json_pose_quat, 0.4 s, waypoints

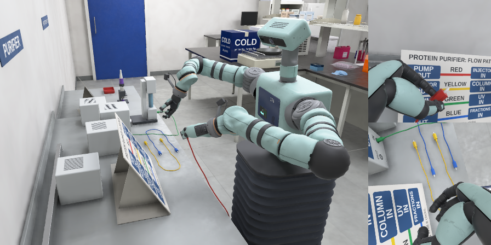R 505 -156 1112, 77 35 -53, -31 -53 -79, 16, tips 14 19 91, 14 59 91, 5 36 62. L 448 127 1149, 16 -81 -57, -97 -23 4, 3, tips 13 -29 105, 13 -50 105, 6 -38 54. Base. Camera 629 1026 1582, -17 -90 -39, -98 18 1
{"right": {"position": [0.505, -0.156, 1.112], "rotation": [0.353, -0.809, 0.334, -0.331], "gripper": 0.016, "thumb": [0.014, 0.019, 0.091], "index": [0.014, 0.059, 0.091], "middle": [0.005, 0.036, 0.062]}, "left": {"position": [0.448, 0.127, 1.149], "rotation": [0.304, 0.700, -0.543, 0.350], "gripper": 0.003, "thumb": [0.013, -0.029, 0.105], "index": [0.013, -0.050, 0.105], "middle": [0.006, -0.038, 0.054]}, "base": [0.000, 0.000, 0.000]}

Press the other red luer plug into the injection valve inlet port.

{"right": {"position": [0.505, -0.157, 1.112], "index": [0.014, 0.059, 0.092]}, "left": {"position": [0.448, 0.126, 1.149], "gripper": 0.000, "thumb": [0.013, -0.036, 0.103], "index": [0.014, -0.044, 0.103]}}
